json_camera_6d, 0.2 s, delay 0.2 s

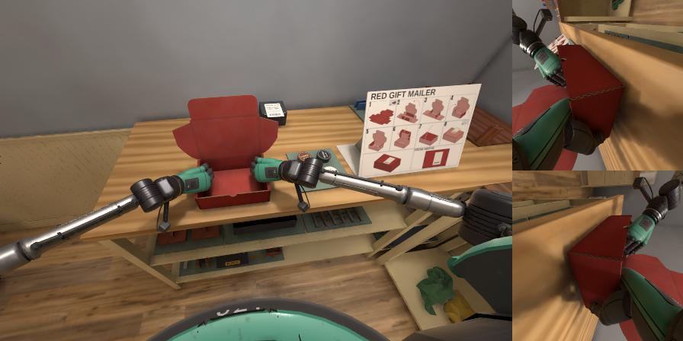R 26 -2 673, -6 -19 98, -99 14 -4, 4, tips 16 38 124, 22 57 125, 4 57 124, -12 56 121, -27 55 109. L -191 25 654, -19 -22 96, -98 5 -18, 4, tips 14 -37 124, 20 -56 123, 3 -55 125, -12 -54 121, -28 -56 109. Base. Head -9 47. Camera 546, 0 -66 -75
{"right": {"position": [0.026, -0.002, 0.673], "rotation": [0.130, 0.972, 0.198, -0.990, 0.140, -0.036], "gripper": 0.004, "thumb": [0.016, 0.038, 0.124], "index": [0.022, 0.057, 0.125], "middle": [0.004, 0.057, 0.124], "ring": [-0.012, 0.056, 0.121], "little": [-0.027, 0.055, 0.109]}, "left": {"position": [-0.191, 0.025, 0.654], "rotation": [0.012, 0.974, 0.226, -0.982, 0.054, -0.181], "gripper": 0.004, "thumb": [0.014, -0.037, 0.124], "index": [0.020, -0.056, 0.123], "middle": [0.003, -0.055, 0.125], "ring": [-0.012, -0.054, 0.121], "little": [-0.028, -0.056, 0.109]}, "base": [0.000, 0.000, 0.000], "head": [-0.151, 0.821]}

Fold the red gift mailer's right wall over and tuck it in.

{"right": {"position": [0.021, 0.004, 0.686], "rotation": [0.138, 0.970, 0.199, -0.988, 0.150, -0.044], "gripper": 0.000, "thumb": [0.016, 0.057, 0.117], "index": [0.020, 0.046, 0.121], "middle": [0.005, 0.055, 0.123], "ring": [-0.012, 0.055, 0.120], "little": [-0.027, 0.055, 0.109]}, "left": {"position": [-0.195, 0.033, 0.665], "rotation": [0.020, 0.973, 0.228, -0.980, 0.064, -0.189], "gripper": 0.000, "thumb": [0.017, -0.066, 0.111], "index": [0.020, -0.049, 0.120], "middle": [0.004, -0.045, 0.120], "ring": [-0.012, -0.052, 0.120], "little": [-0.028, -0.057, 0.109]}, "base": [0.000, 0.000, 0.000], "head": [-0.151, 0.820]}
